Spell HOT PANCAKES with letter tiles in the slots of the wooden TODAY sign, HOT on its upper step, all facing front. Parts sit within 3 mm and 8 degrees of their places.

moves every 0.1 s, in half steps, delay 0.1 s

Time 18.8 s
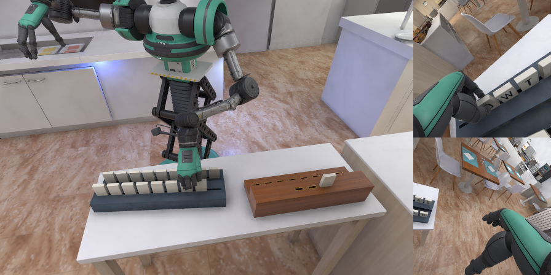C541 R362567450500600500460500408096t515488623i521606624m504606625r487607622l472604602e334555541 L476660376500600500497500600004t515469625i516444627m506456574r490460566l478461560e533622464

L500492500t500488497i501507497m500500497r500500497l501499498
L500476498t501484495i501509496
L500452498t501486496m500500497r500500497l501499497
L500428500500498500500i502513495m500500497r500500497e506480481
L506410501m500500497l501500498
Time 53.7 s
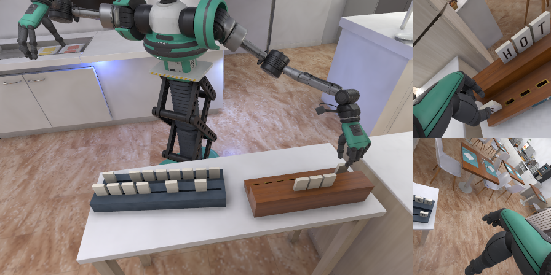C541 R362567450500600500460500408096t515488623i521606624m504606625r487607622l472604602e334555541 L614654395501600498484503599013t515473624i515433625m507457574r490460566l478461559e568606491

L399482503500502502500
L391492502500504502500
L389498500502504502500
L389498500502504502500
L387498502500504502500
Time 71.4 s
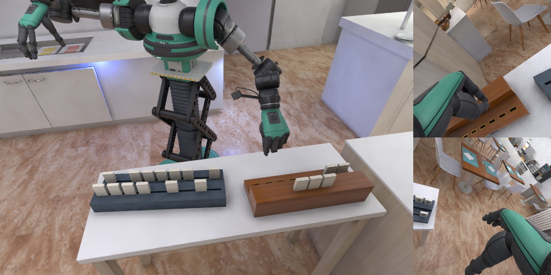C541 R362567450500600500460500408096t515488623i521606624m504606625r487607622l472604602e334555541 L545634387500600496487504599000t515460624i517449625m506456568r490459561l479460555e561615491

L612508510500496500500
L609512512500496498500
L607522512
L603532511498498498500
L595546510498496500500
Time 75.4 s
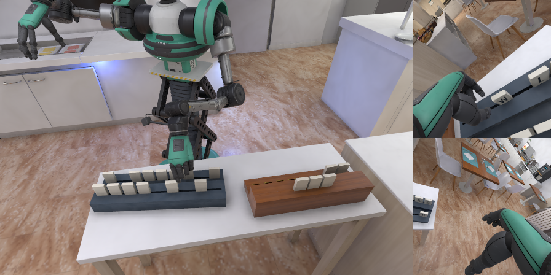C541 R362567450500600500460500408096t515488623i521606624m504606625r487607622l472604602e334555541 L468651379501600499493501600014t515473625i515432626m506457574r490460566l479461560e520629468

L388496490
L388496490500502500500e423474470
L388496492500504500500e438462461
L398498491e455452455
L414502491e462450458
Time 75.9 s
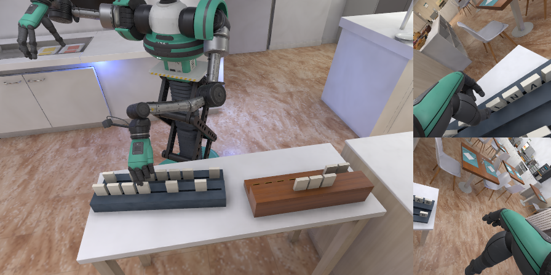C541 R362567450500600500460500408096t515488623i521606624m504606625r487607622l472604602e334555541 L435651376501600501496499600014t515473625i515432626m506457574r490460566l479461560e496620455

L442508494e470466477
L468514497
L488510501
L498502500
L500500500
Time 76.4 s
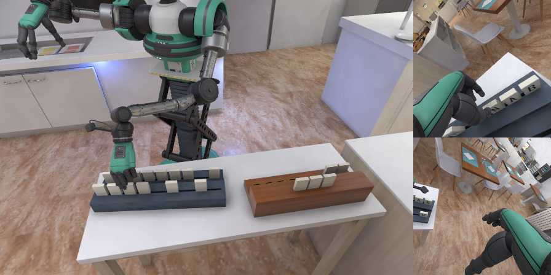C541 R362567450500600500460500408096t515488623i521606624m504606625r487607622l472604602e334555541 L426653375501600501496499600014t515473625i515432626m506457574r490460566l479461560e491615452

hold
L500504502t500497500i500503500
L502520504498500502500t500494500i500505500
L501536508i500505500
L501538506t500495500i500505500
L500526502t500495500i500505500
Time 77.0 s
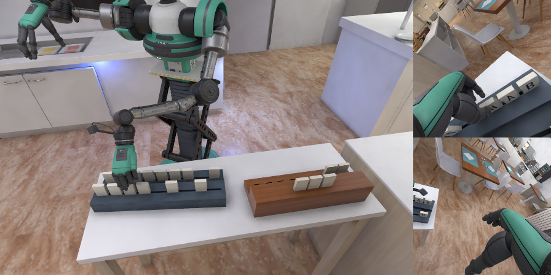C541 R362567450500600500460500408096t515488623i521606624m504606625r487607622l472604602e334555541 L426657376500600500496500600007t515468625i515436626m506457574r490460566l479461560e492617454

Lt500495500i501505500
Lt500495500i501505500
L500500500t500498499i500502499
L500498500t501494498i501506498m500500499l500500499
L500486500t501490496i501510496m500500497r500500497l501499498
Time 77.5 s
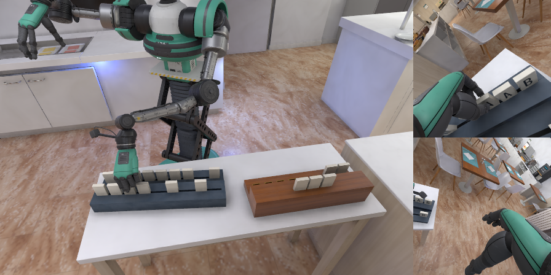C541 R362567450500600500460500408096t515488623i521606624m504606625r487607622l472604602e334555541 L426661376500600500496500600001t515464625i516440626m506457574r490460566l479461560e492618454

L500466500t501488496i502513496l501500497
L500440500m500500497r500500497l501499497
L504418500m500500497r500500497
L514404502m500500497l500500498e517474474
L528404501m500500497r500500497l500500498e527474473
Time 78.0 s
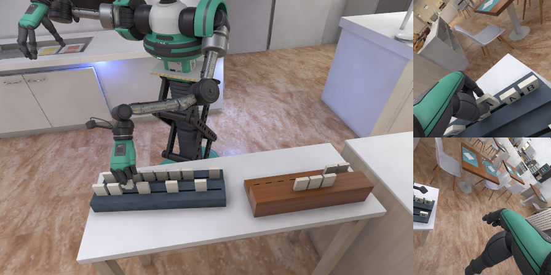C541 R362567450500600500460500408096t515488623i521606624m504606625r487607622l472604602e334555541 L426649376500600499496501600000t515463624i516442626m506456571r490460562l479460556e492616453

L556422504500498500500e544490485
L582446507m500500497r500500497l500499498e563506497
L602474509500498500500e580516507
L610492510500496500500e589518516
L614502510t502488496m500500497r499499498l500499498
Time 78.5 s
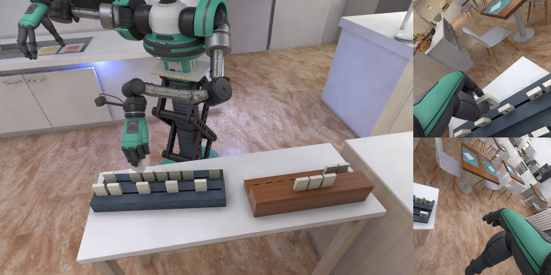C541 R362567450500600500460500408096t515488623i521606624m504606625r487607622l472604602e334555541 L443631377499600498495502600000t515464624i516442626m506456567r491460558l479460553e506615450

L614504510502498500500
L612506510502498500500
L612504510500496500500m500499498r500498499l500499499
L612504510
L614504510
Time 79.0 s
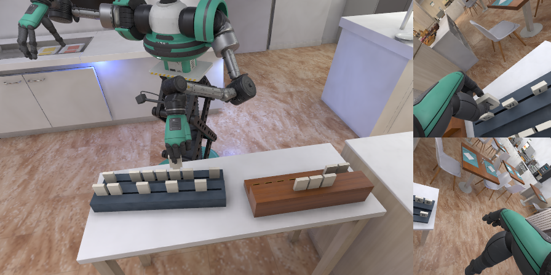C541 R362567450500600500460501408096t515488623i521606624m504606625r487607622l472604602e334555541 L473632380499600498492502600000t515463624i516442626m507456563r490458556l478458551e531618458

L614504510500498498500
L612502510500496500500
L612502510500496500500
L612504510
L614504510500496498500
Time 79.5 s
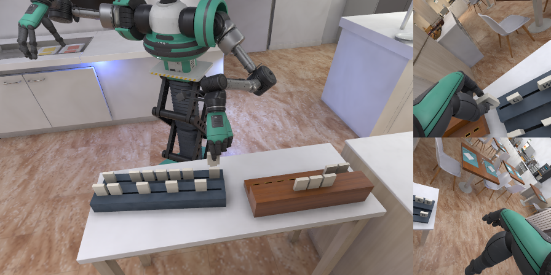C541 R362567450500600500460500408096t515488623i521606624m504606625r487607622l472604602e334555541 L506633383499600497490503599000t515463624i516442626m507455562r490457556l478458551e556613475

L613504512
L611504512500496500500
L612504510
L612502510498498498500
L614502510498496498500
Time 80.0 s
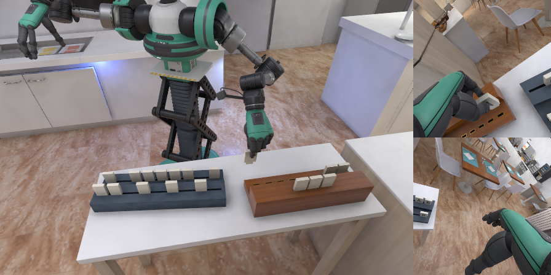C541 R362567450500600500460500408096t515488623i521606624m504606625r487607622l472604602e334555541 L533634386499600497488503599000t515463624i516442626m507455562r490457556l478458551e562612487

L612504510
L612504510
L611506512500496498500
L609512512
L607522512
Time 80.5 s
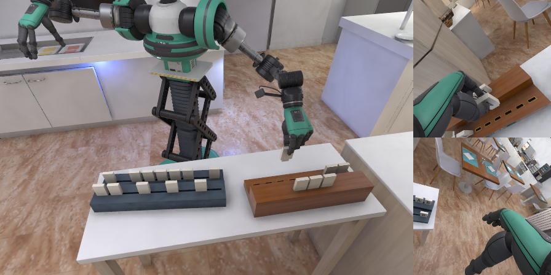C541 R362567450500600500460500408096t515488623i521606624m504606625r487607622l472604602e334555541 L566635389499600496485504599000t515463624i516442626m507455562r490457556l478458551e564613496

L605530511498498500500
L595546510498496500500
L582560509
L558572506
L536574504
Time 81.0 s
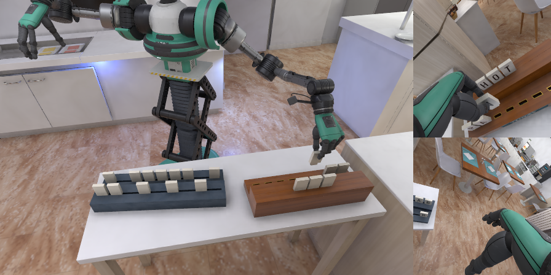C541 R362567450500600500460500408096t515488623i521606624m504606625r487607622l472604602e334555541 L590645392499600495484505599000t515463624i516442626m507455562r490457556l478458551e564613497

L516560502
L504538500
L500518500
hold
hold
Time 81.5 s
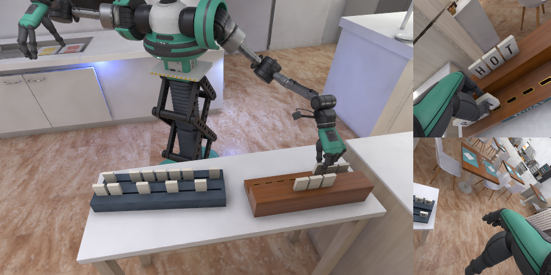C541 R362567450500600500460500408096t515488623i521606624m504606625r487607622l472604602e334555541 L595658392499600495483505598000t515463624i516442626m507455562r490457556l478458551e562616497

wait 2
L500500502498500498500
L499504506494502497500
L499508508492502497500
L499508506
L500506502
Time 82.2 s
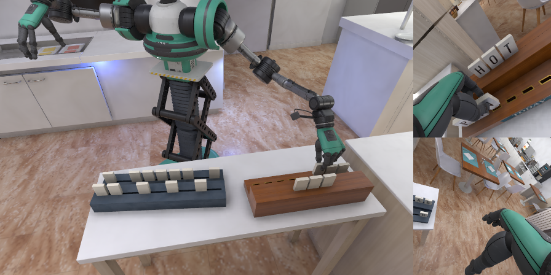C541 R362567450500600500460500408096t515488623i521606624m504606625r487607622l472604602e334555541 L595659393501600491484509598000t515463624i516442626m507455562r490457556l478458551e561617499

L500506500
L500508500
L500508500
L500508500
L500508500
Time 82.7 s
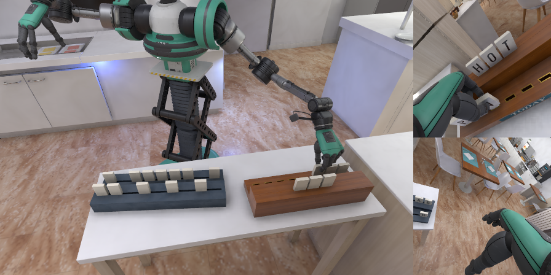C541 R362567450500600500460500408096t515488623i521606624m504606625r487607622l472604602e334555541 L595661393501600491484509598000t515463624i516442626m507455562r490457556l478458551e561618499

L500510502
L500510500
L500508500
hold
hold
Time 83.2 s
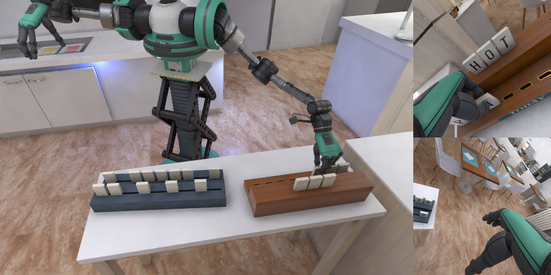C541 R362567450500600500460500408096t515488623i521606624m504606625r487607622l472604602e334555541 L595664393501600491484509598000t515463624i516442626m507455562r490457556l478458551e560618499

hold
L500500500t501494498i501506498
Lt500499500i500501500
L500502500t500501500i500499500
Lt500502500i500498500
Lt500502500i500498500
Lt500503500i499497500
Lt500507500i499493500m500501504r500501504l500502503
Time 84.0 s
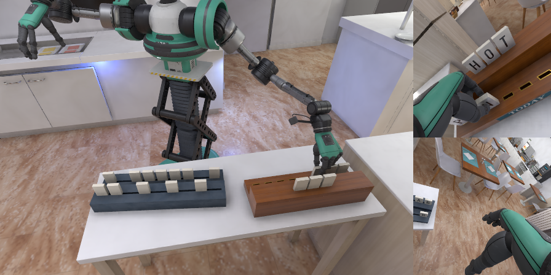C541 R362567450500600500460500408096t515488623i521606624m504606625r487607622l472604602e334555541 L595664393501600491484509598004t515466625i516439626m507455562r490457556l478458551e560618499

Ll500501503
Li500496500m500501508r500502507l501502506
Lm500500505l500501504
Lr500500504l500500503
Li500501499m500500502r500500502l500500502
